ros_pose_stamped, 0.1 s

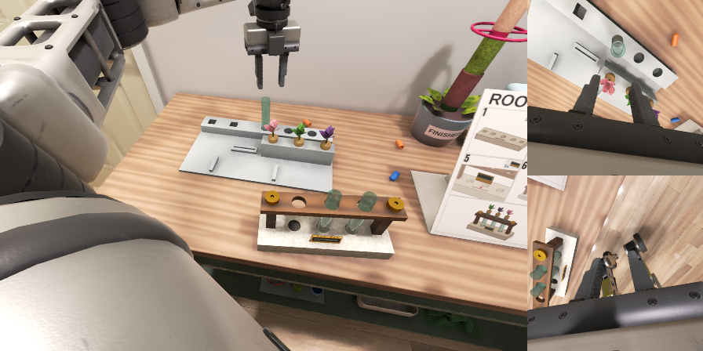R 370 -140 231, 0 0 -100, -34 -94 0, 36. L 528 387 199, -1 -1 -100, 79 -62 0, 42. Base. Head 40 49. Camera 100 50 479, 50 42 -75, 64 -77 0
right_pose: {position: {x: 0.3703, y: -0.1398, z: 0.2309}, orientation: {x: -0.985, y: 0.170, z: 0.000, w: 0.001}}
right_gripper: {position: 0.0362}
left_pose: {position: {x: 0.5280, y: 0.3867, z: 0.1989}, orientation: {x: 0.900, y: 0.437, z: -0.007, w: 0.001}}
left_gripper: {position: 0.0421}
base: {forward: 0.0000, left: 0.0000, turn_left: 0.000}
head: {pan: 0.697, tilt: 0.856}

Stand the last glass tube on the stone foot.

right_pose: {position: {x: 0.3705, y: -0.1399, z: 0.2308}, orientation: {x: -0.985, y: 0.170, z: 0.000, w: 0.001}}
left_pose: {position: {x: 0.5438, y: 0.4120, z: 0.1735}, orientation: {x: 0.875, y: 0.484, z: 0.000, w: 0.000}}
